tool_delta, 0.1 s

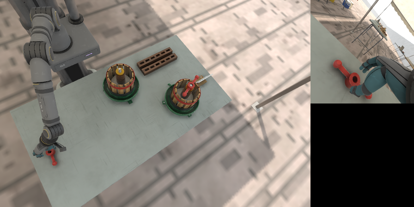R -418 967 115, 0 100 0, -86 0 -51, 49, tips 13 8 105, 20 70 105, 5 70 105. Base. Camera 1775, 12 92 38, 99 -13 0

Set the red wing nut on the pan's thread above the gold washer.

R500499522500501501491t500505500i500495500m500495500 B500500500
